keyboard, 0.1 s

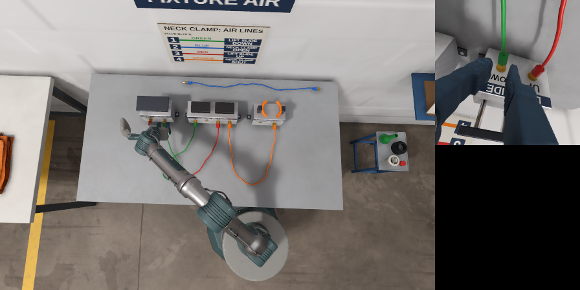R -264 1215 299, 2 87 50, -100 0 3, 24. Base. Camera 1310, 0 99 17, 100 0 0

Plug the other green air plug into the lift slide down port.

> d1 f4 w1
